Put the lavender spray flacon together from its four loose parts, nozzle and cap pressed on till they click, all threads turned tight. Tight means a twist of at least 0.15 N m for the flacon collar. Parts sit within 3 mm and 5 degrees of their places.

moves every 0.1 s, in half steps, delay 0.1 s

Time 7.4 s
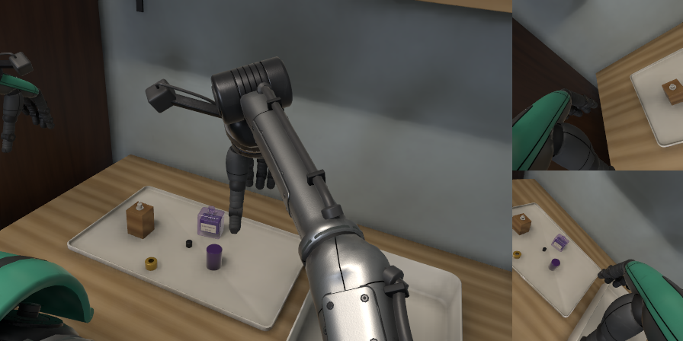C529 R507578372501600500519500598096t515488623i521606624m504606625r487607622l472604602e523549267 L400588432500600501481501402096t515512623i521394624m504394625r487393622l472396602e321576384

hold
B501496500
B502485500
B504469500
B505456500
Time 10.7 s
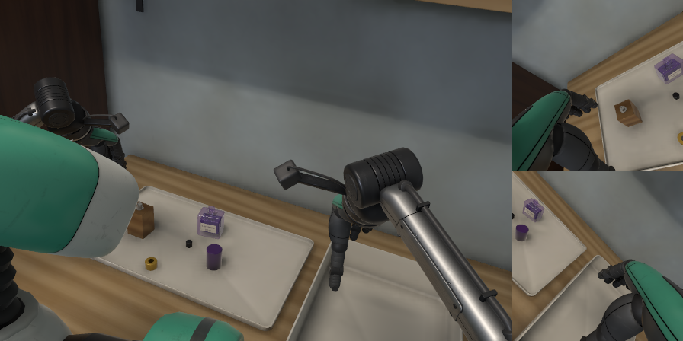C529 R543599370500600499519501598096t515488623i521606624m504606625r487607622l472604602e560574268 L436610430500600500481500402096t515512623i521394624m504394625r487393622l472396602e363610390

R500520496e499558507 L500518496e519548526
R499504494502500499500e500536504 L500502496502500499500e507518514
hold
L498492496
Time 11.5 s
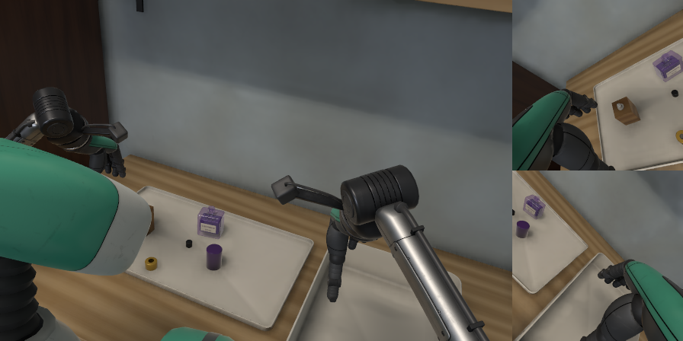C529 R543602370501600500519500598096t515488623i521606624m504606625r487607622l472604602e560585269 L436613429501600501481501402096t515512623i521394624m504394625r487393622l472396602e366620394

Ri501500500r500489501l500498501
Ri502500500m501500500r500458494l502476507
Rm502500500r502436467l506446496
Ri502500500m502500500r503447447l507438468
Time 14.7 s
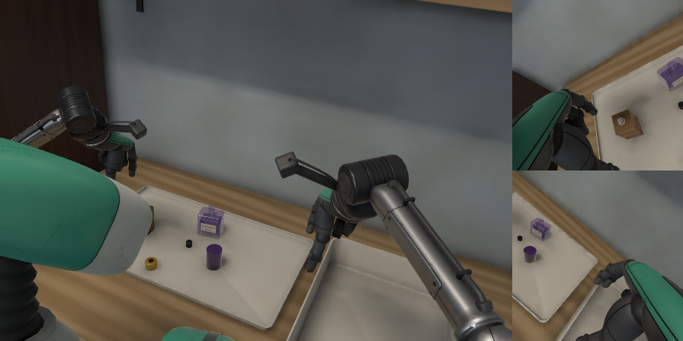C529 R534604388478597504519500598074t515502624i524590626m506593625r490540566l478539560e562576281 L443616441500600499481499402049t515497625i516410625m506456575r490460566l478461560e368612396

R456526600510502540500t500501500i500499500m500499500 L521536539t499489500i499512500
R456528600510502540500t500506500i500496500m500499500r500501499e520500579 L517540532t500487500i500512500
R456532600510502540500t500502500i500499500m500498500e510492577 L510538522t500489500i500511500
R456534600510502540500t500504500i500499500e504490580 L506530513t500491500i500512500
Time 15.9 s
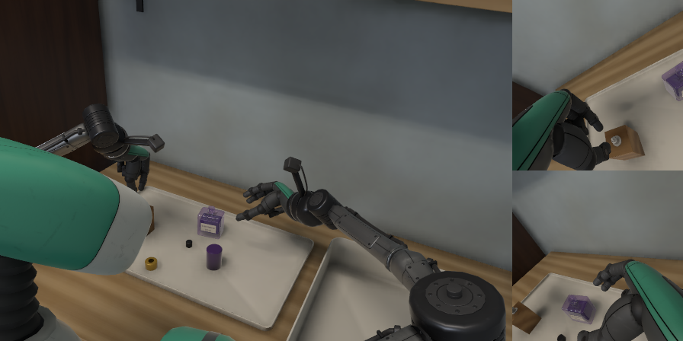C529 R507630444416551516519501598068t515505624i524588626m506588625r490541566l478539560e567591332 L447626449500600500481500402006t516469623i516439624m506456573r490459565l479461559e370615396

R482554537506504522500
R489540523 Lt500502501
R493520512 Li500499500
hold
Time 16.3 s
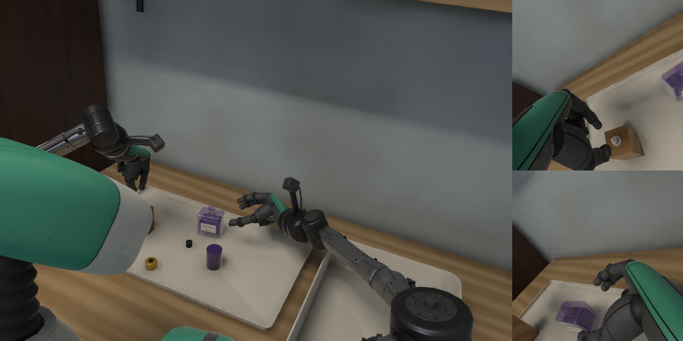C529 R504638450411543518520501598068t515505624i524588626m506588625r490541566l478539560e566601338 L447626449500600500481500402014t515474624i515434625m506457575r490460566l479461560e370615396

R497500499
R499500498
hold
L502504499
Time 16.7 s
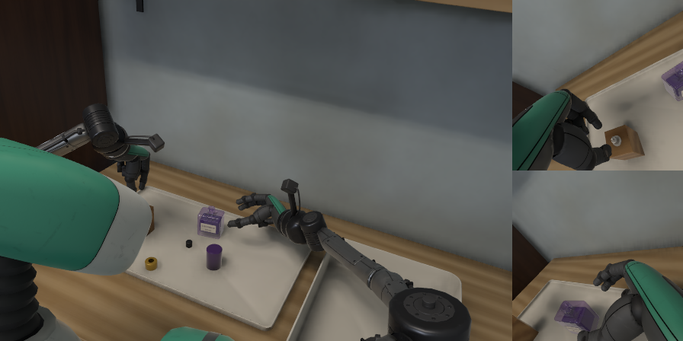C529 R504638450411543518521500598068t515505624i524588626m506588625r490541566l478539560e566602338 L447626449500600500481500402014t515474625i515433625m506457575r490460566l479461560e370615396

L502516499
L503528501
L501534502
L500534500t500494500i500504500
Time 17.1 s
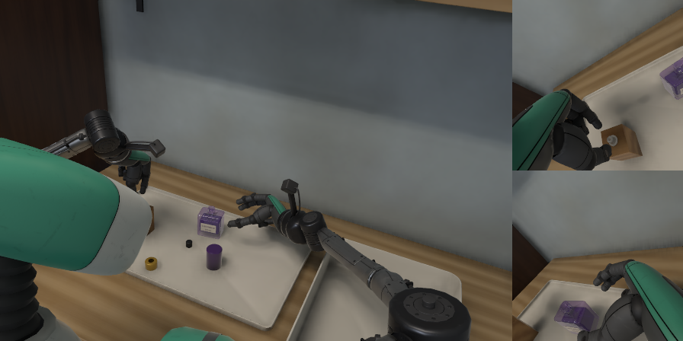C529 R504638450411543519521500598068t515505624i524588626m506588625r490541566l478539560e566602338 L447631449500600500481500402014t515474625i515433625m506457575r490460566l479461560e369617396

L499528498i500505500
L497520499t500494500i500505500
L498512501t500495500i500505500
Lt500495500i501505500
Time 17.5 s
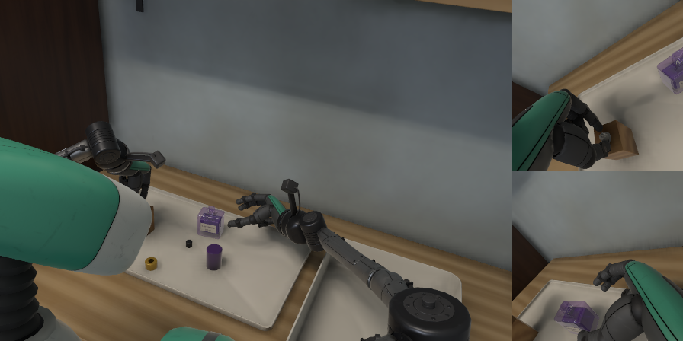C529 R504638450411543518521500598068t515505624i524588626m506588625r490541566l478539560e566602338 L447635449500600500481500402005t515467625i515439626m506457574r490460566l479461560e368620395

Lt500495500i501505500
Lt500500499i501506500
Li500506500
Lt500495499i500503499
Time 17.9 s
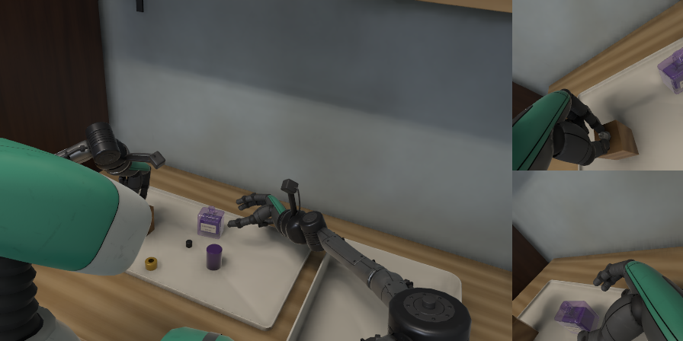C529 R504638450411543519521500598068t515505624i524588626m506588625r490541566l478539560e566602338 L447635449500600500481500402002t515467625i516443626m506457574r490460566l479461560e368620395

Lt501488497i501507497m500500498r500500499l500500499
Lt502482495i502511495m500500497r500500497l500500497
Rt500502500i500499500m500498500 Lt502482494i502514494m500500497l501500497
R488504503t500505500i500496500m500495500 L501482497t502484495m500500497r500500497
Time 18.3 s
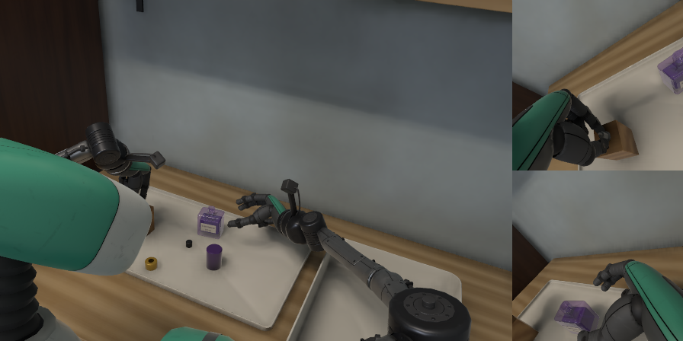C529 R504638450411543518521500598068t515505624i524588626m506588625r490541566l478539560e566602338 L447635449500600500481500402000t514464624i516444625m506457572r490460563l479461557e368620395

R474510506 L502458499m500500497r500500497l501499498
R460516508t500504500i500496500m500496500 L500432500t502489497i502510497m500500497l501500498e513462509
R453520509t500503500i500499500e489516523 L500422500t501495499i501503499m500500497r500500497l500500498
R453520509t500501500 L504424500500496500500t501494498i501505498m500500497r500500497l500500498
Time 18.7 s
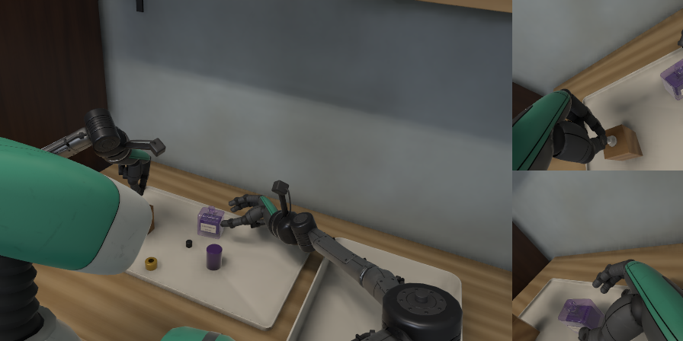C529 R497641451411543518520500598058t515510624i524584626m506583625r490541566l478539560e565603342 L447624449500600500481500402000t515459623i517448624m506456569r490460560l479460555e370614397

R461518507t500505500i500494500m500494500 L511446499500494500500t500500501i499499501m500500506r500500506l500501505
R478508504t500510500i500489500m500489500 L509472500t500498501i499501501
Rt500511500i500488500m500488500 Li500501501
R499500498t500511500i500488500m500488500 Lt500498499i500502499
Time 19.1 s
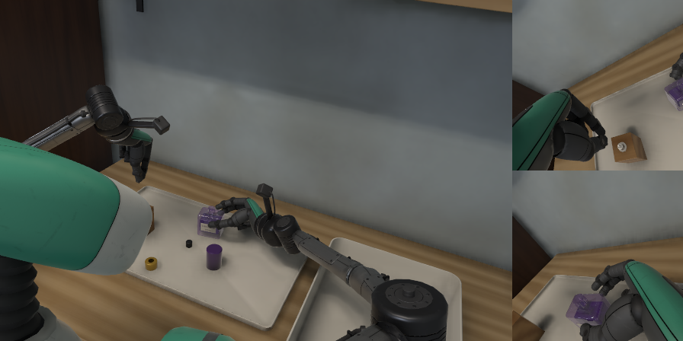C529 R492644452411542518520500598041t515518624i524574626m506574625r490541566l478539560e563604344 L448617449500600500484500401000t514459625i516447626m506457574r490460566l479461559e374610398

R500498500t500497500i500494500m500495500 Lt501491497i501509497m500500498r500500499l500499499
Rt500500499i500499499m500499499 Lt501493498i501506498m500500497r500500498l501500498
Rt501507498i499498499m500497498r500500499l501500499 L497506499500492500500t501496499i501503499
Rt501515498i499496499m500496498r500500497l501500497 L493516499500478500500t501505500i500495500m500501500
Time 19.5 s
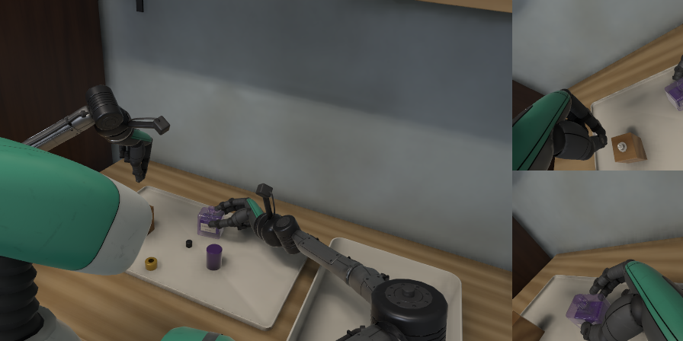C529 R492643452411542519521500598038t515517624i524570625m506570625r490541566l478539560e563604344 L448617449500600500484500401000t514458624i516447625m506456572r490460565l479461558e374610398

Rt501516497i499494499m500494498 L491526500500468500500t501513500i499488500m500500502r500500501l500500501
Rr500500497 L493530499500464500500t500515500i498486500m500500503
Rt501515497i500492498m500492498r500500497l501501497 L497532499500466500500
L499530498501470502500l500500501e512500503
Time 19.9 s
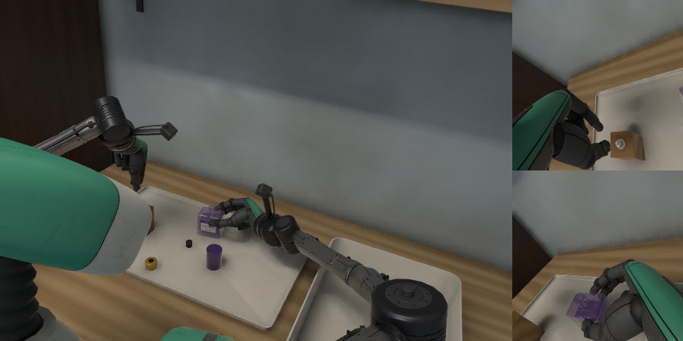C529 R492643452411542518521500598035t515520624i524570625m506570625r490540562l479539556e563604344 L447623449500600500508500400011t515472624i515434625m506457574r490460565l479461559e376612398

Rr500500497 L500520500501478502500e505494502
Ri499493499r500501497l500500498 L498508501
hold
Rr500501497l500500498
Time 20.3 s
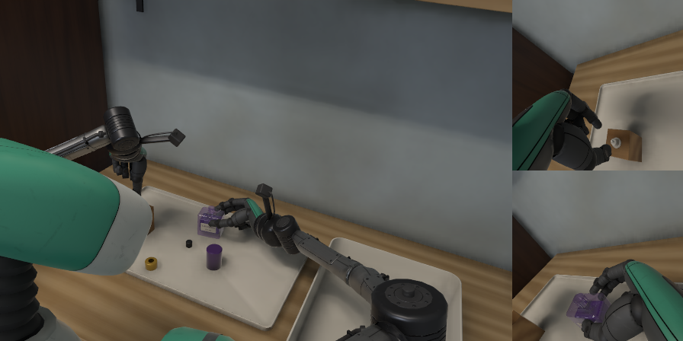C529 R492643452411543518521500598035t515520624i524570625m506570625r490541559l479540554e563604344 L447626449500600500518500402014t515474624i515433625m506456575r490460566l479461560e377612398

hold
L499502498
Rr500501499l500501499 L498514496
L498524496
L499532498
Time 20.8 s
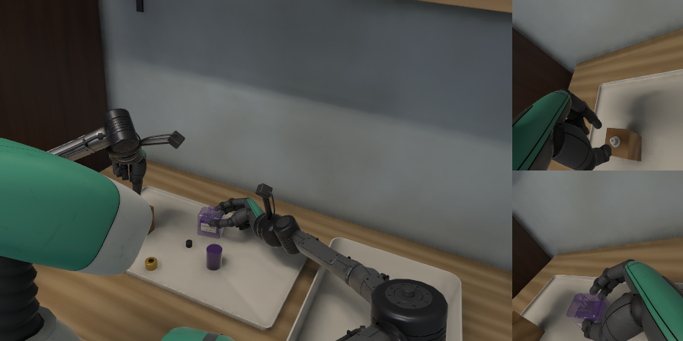C529 R492643452411542519521500598035t515520624i524570626m506570625r490542556l478541551e563604344 L446629449500600500518500402014t515474624i515433625m506456575r490460566l479461560e376613398

L499534498t500496500i500503500
Rr499501499l500501499 L499530498t500494500i500505500
L499522498i500505500
L500512500t500495500i500505500
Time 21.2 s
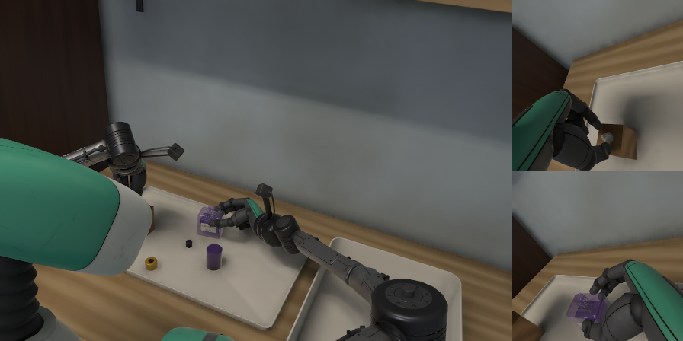C529 R492643452411542518521500598035t515520624i524570626m506570625r490543556l478541551e563604344 L446634449500600500518500402007t515469624i515437626m506457575r490460566l479461560e375616398

L500506500t500496500i500505500
Lt500496500i501505500
Lt500495500i501506500
Lt500500499i501506500
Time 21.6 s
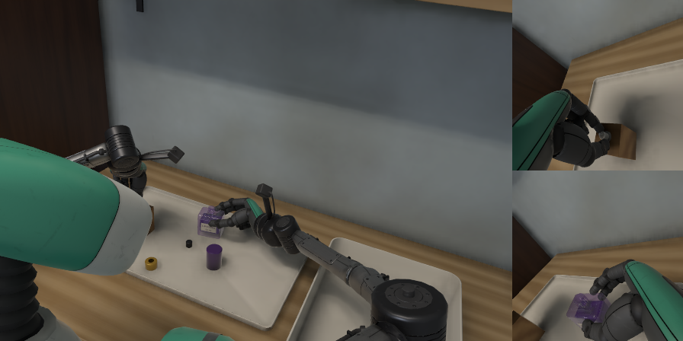C529 R492643452411542519521500598035t515520624i524570626m506570625r490543556l478542550e563604344 L446635449500600500518500402001t515465625i516442626m506457575r490460566l479461560e374617397

Lt500501500i500506500
Lt501494498i501505498m500500499
Lt501487497i501509496m500500497r500500498l500499498
Rt502514498m500493498 Lt502482494i503513494r500500497l501500497
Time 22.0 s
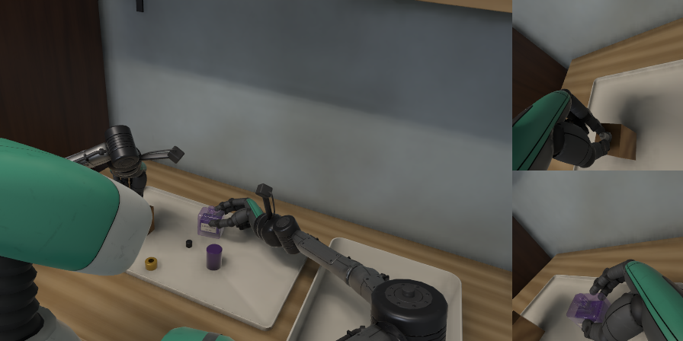C529 R492643452411542518521500598035t515520624i524570626m506570625r490543556l478542550e563604344 L446635449500600500518500402001t515466625i516444626m506456574r490460566l479461560e375617397

R508496498t501507499i500497499m500497499 L499486498m500500497
R521490497500498500500t500499500i500501500m499500500 L500462500t501487496i502513495m500500497r500500497l501500497
Rm500501500 L502436499t501490497i501512496m500500497r500500497e511464506
R504496500t500501500i500499500m500499500r500499502l500499502 L502422499t501495499i500507498m500500497l500500498e507440506
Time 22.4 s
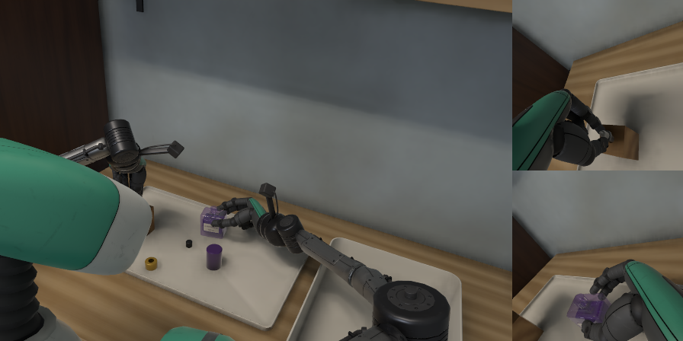C529 R495643452411543518520500598038t514518624i524571626m506571626r490543556l478542550e564604343 L446629449500600500518500402000t514463624i516444626m506456570r491460561l479461555e376613398

R486504502502498499500t501508499i499496499m501497499r500497510l501497509 L504422498500498500500m500500497r500500497l500500498e506432504
R476512505t502513498i499494499m500494498r500498507l501498506 L507438501m500500497r499499498l500499498e510438502
R471514505t502517497i499492498m500492497r500500502l501500501 L526456503499498498500t501493498m500500497e521444501
R475516503m499493498r500500497 L549468506499498498500e541448503
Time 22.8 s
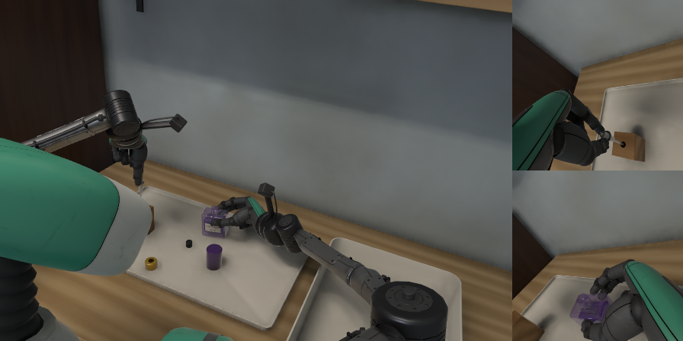C529 R492643453411543518519499598036t516519624i524570625m507570625r490540563l479539557e563605344 L448617449500600500519500402000t515464624i516444626m507456567r490460559l479460553e377603399

R481514502498500501500t499516497r500500497 L574478507500496500500m500499499r500498499l500499499e571460504
R487514501r500501497l500501498 L593486509500494500500e594472502
Rr500501497l500501498 L604494509500494500500e603464494
L604500511502494499500t501491498i501509497e606462486
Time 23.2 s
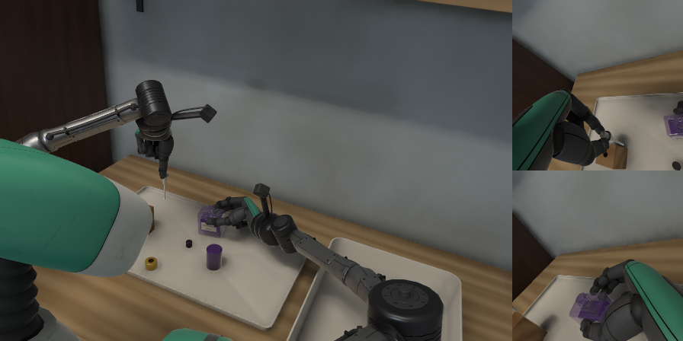C529 R490643453411542518520499598035t517519624i524569625m506569624r490542558l478541553e562606346 L466613450500600499522499403000t515464624i516444626m507455565r490458558l479459552e395593399

R491514500t497516497i499494499m500495499r500501498l500501498 L598504511502494499500t502490497i502510496m500500499r500499499
R491516500 L587510510502494499500t502489497i502512496m500500498l500499499
R491518500 L568514508t502487496i502513495r500499498e573488477
L547512507502498499500t501486495i502514494e550482479
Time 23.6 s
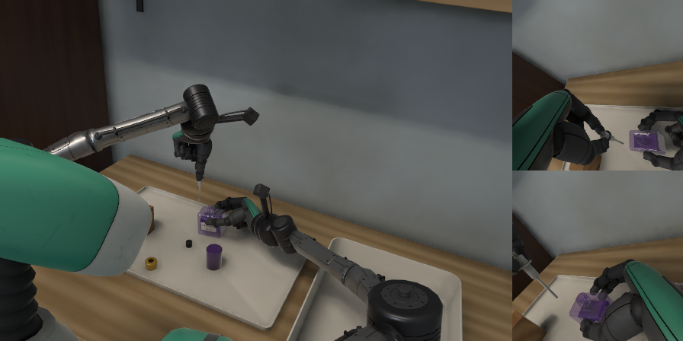C529 R490644453411542518520499598035t517519624i524569625m506569624r490542557l478542551e562606346 L484614452499600500526500403000t515464625i516444626m507455564r490457557l478458552e415589394

R491514500 L525508506t502485495e526484485
Lm500500499
Rt496516497r500501499 L499502503t501490497i502510497
Lt501494498i501507498
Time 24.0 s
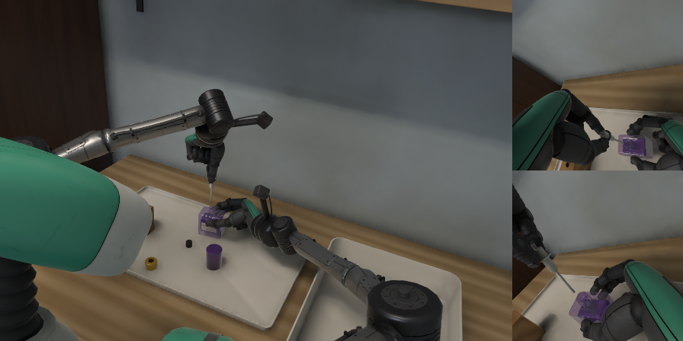C529 R490644453411542518520499598035t517519624i524570625m506569625r490543556l478542551e562606346 L487615452500600500527500404000t515463624i516444625m507455563r490457556l478458551e418587392

Lm500500501r500501501
Lm500500502l500501501
hold
hold
L497500504
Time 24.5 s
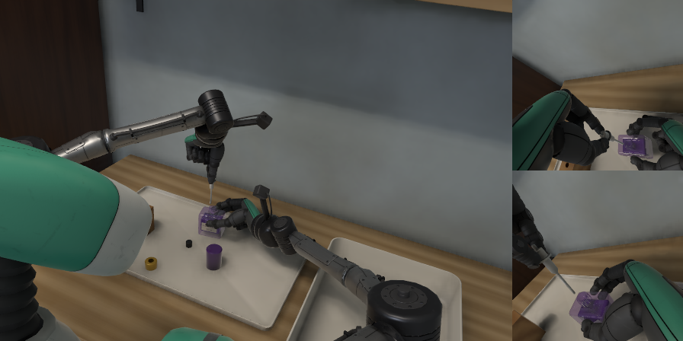C529 R490644453411542518520499598035t516520624i524570625m506570625r490543556l478542551e562606346 L487615452500600500526500404000t515464624i516443626m507455564r490458557l478459552e418587393

hold
hold
hold
L502504499503498496500
L504506498506498493500e485496505
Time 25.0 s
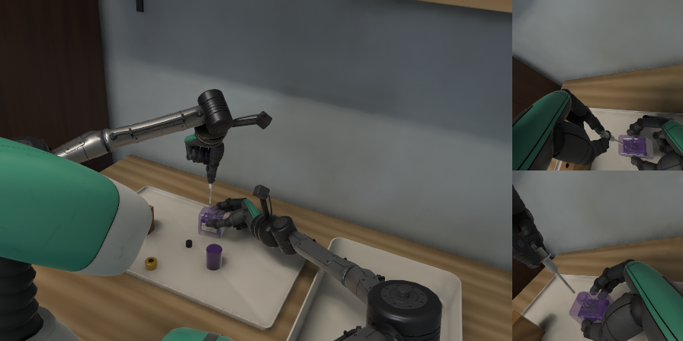C529 R490644453411542518520500598035t516520624i524570625m506570625r490543556l478542551e562606346 L487615453500600500527500404000t515464624i516443626m507455565r490458557l478459552e418587393

Rt496516497 L502510499
L501514502
R491512500 L501526502e492504502
L501536502
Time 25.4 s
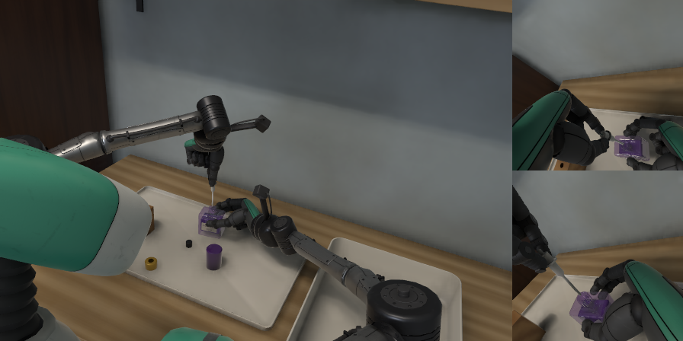C529 R490644453411542518520500598035t515520624i524570625m506570625r490543556l478542551e562606346 L488619452503600503527502404000t515464624i516443626m507455565r490458557l478459552e416587394

L498540501
L496542502
L496536502
L499528503
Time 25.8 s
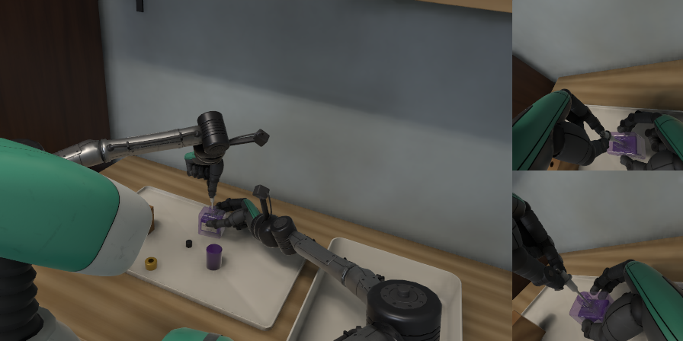C529 R490644453411542518520500598035t515520624i524570625m506570625r490543556l478542551e562606346 L488626452503600503527502404000t515464624i516443626m507455565r490458557l478459552e414590395

L501516502
hold
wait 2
L498502501
L498506501
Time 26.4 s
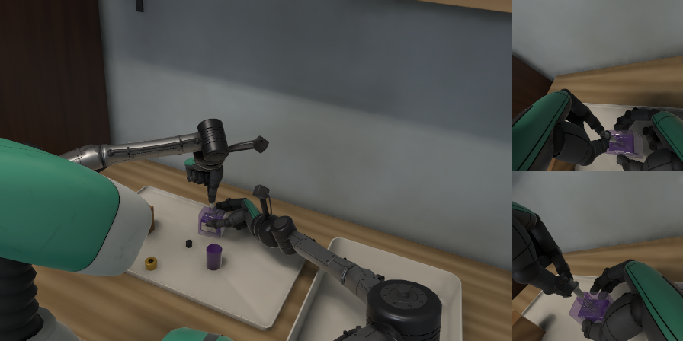C529 R490644453411542518520500598035t515520624i524570625m506570625r490543556l478542551e562606346 L488628452503600503527502404000t515464624i516443626m507455565r490458557l478459552e414591395

Rt495516497i500493499 L496510502
L497512504
L499512503
L499512503
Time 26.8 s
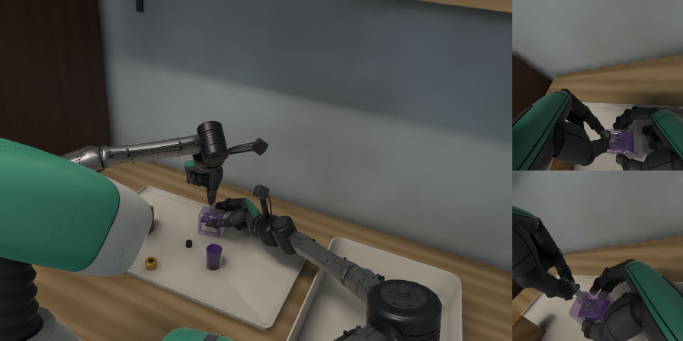C529 R490644453411542518520500598035t515520624i524570625m506570625r490543556l478542551e562606346 L488630452503600503527502404000t515464624i516443626m507455565r490458557l478459552e413592396

L498512501
L498512501
L500510500
L501510502
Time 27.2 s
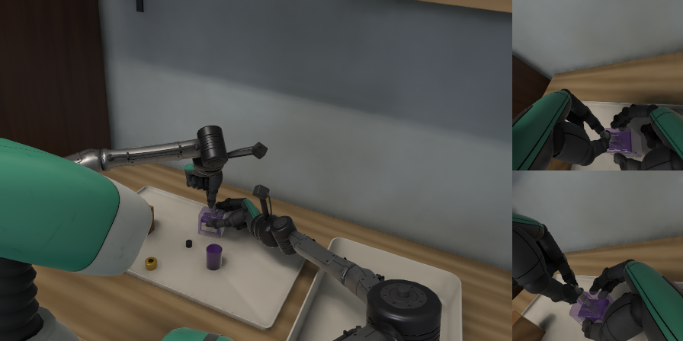C529 R490644453411542518520500598035t515520624i524570625m506570625r490543556l478542551e562606346 L488632452503600503527502404000t515464624i516443626m507455565r490458557l478459552e413593396

L499510503
L498512501
L498510501
R499500503500500500500 L499500503t500492498i502509497l501500500
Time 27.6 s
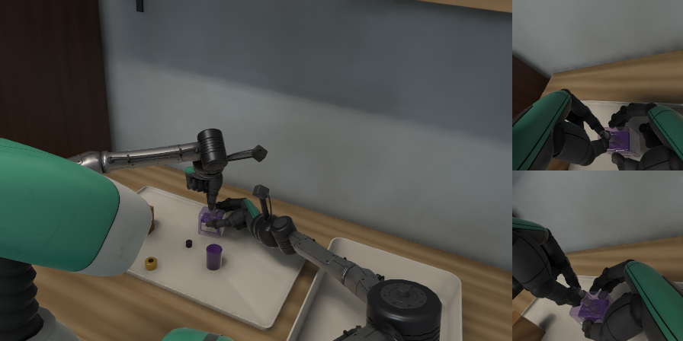C529 R490644453411542518520500598035t515520624i524570625m506570625r490543556l478542551e562606346 L488634452503600503527502404000t515464624i516444626m507455565r490458557l478459552e413594396

Li502510497m500500499
Lr499499499l500499499
Rt498516497 Lt500491497i501509497
Lm500500499
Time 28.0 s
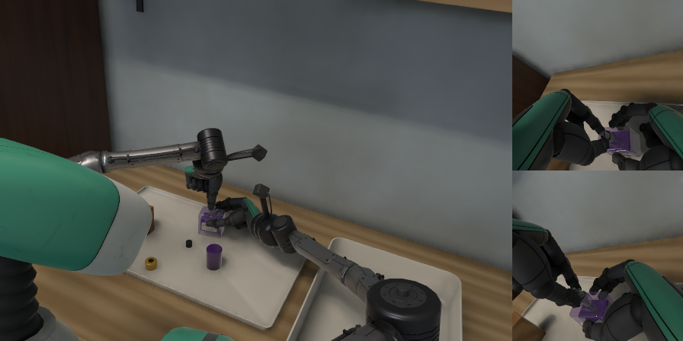C529 R490644453411542518520500598035t513520624i524570625m506570625r490543556l478542551e562606346 L488633453503600503527502404000t515464625i517444626m507455564r490458557l478459552e413594396

hold
Li501508497
Lt501499500i500497501m500503505
Lt501515502i501478503m499500528r500501501l501501501
Lt499533502i504461501m498477553r501502503l501502502
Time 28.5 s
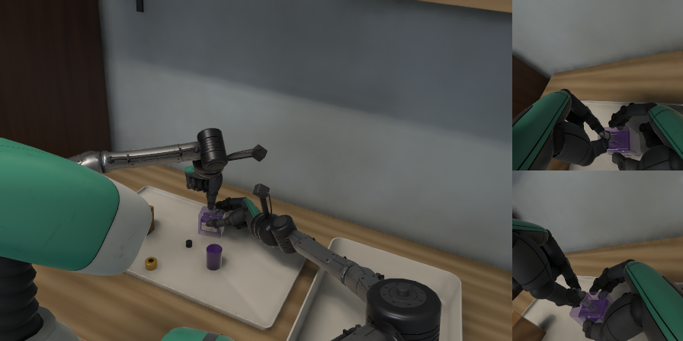C529 R490644453411542518520500598035t514520624i524570626m506570625r490543556l478542551e562606346 L488633453503600503527502404000t515464624i516444626m507456564r490457556l478458551e413594396

Rt499515497 Lt500544499i505462499m498445555r500502507l501502505
Lt500535497i505471496m501438534r500501505l501503505
Lt501520496i505484496l500501506
Li503492498m502481500r500500502
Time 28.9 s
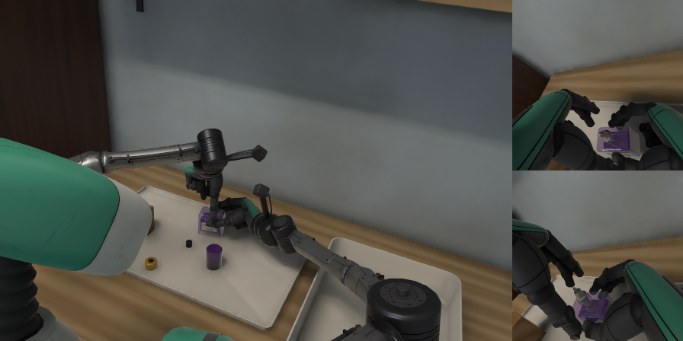C529 R490644453411542518520500598035t514520624i524570626m506570625r490543556l478542551e562606346 L488634453503600503527502404082t515504625i521403626m505412625r490459562l479461556e413594396

Lr500500502l500500502
Lm500498500r500500502l501500501
Lr500500502
Rt500515497
hold
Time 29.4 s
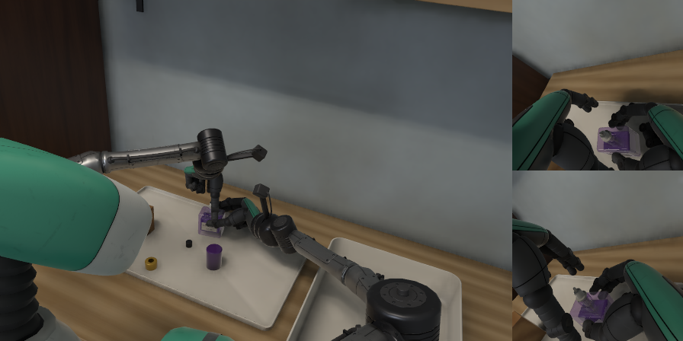C529 R490644453411542518520500598035t514520624i524570626m506570625r490543556l478542551e562606346 L488634453503600503527502404096t515512623i524395624m507393625r490460566l479461560e413594396

Lr500501501
hold
hold
hold
hold
hold
hold
hold
hold
hold
hold
hold
hold
Rt501516497m500494499
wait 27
L499478498t500490501i500508501m500506500
L496460495500496500500t500484501i500514501m500511500
L485462483500494500500t500484501i500514501m500512500
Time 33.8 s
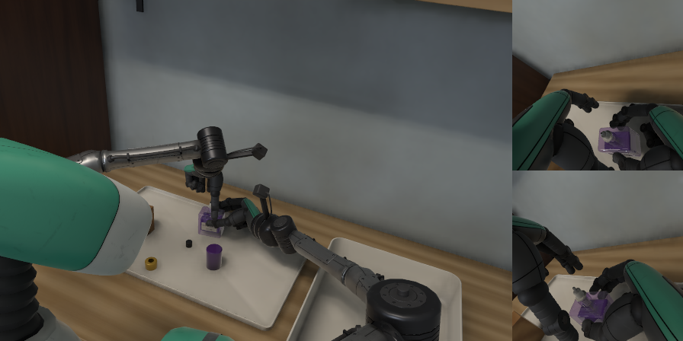C529 R490644454411542518520500598035t515520624i525570626m507570626r490543556l478542551e562606346 L487630452503600503528502404088t515504624i523403626m507399625r490460566l479461560e413592396

L473482466498492501500t500487500i500511500m500512500
L456500448498490501500t500487500i500511500m500512500
L445510435499486503500t500486500i500511500m500512500e437498512
L437522426497484504500t500493500i500511500m500512500e434492509
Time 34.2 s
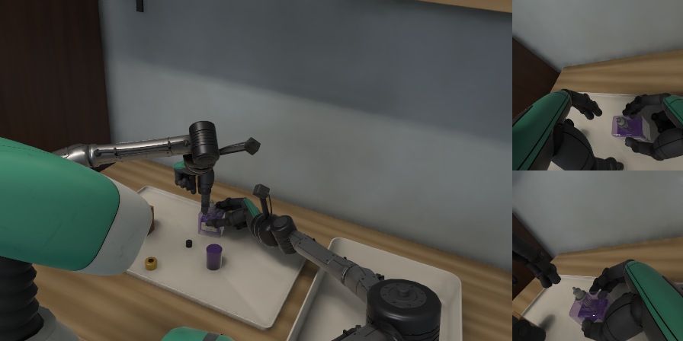C529 R490644453411542518520500598035t515520624i525570626m507570626r490543556l478542551e562606346 L481628445503600503533502406060t515489624i523415626m506412625r490460566l479461560e408591397

L434528421496484502500t500496500i500505500m500512500e436470501
L434536421496484502500t500498500i500505500m500505500e442456494
L437542423497484504500m500504500e450450488
L445548435495486504500t499500500m500501500e468460488
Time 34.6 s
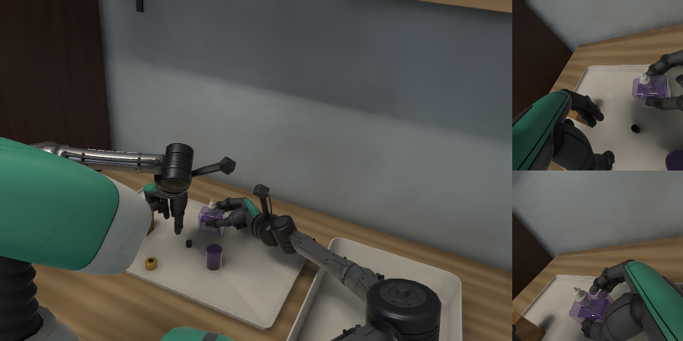C529 R490644453411542518520500598035t515520624i525570626m507571626r490543556l478542551e562606346 L468634429502600502544502410044t515483624i523424626m506424625r490460566l479461560e394586397

L456546448495488503500t500495499i500504499m500504499r500499499l500500499e475482494
L470542463496490502500t500499500i500501500m500501500r500499500l500499500
L481534478t501494499i500503499m500503499r500500499l500500499
Rt501515497i498492498m499493498 L491518491498498501500t500501500i500498500m500499500r500500501l500500501
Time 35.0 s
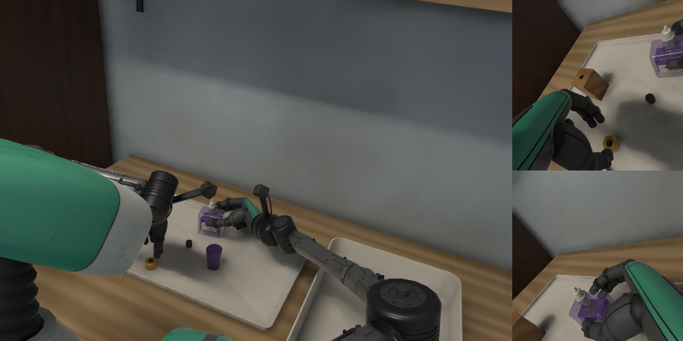C529 R490644453411542518520500598035t515520624i525570626m507570626r490543556l478542551e562606346 L460643420500600501550501414038t515480624i523427625m506426625r490459566l479461559e389582396

Li500499500
hold
L500500500t500501501
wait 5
L499510498
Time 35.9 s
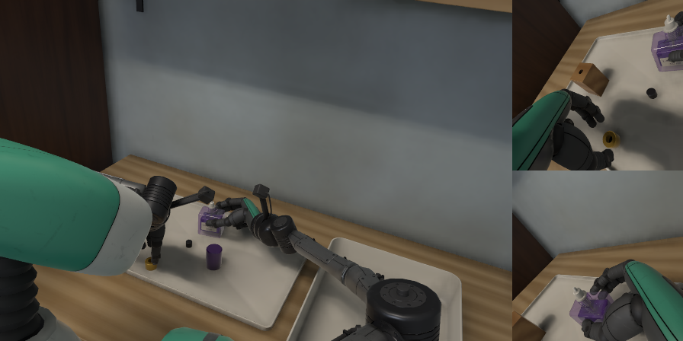C529 R490644454411542518520500598035t515520624i524570626m506570626r490543556l478542551e562606346 L460645419500600500551500414040t515480625i523426625m506426625r490460566l478461560e388583396

L497520499
L497528499
L498528501t500496500i500502500m500502501
L500524500t500491500i500508500m500507501
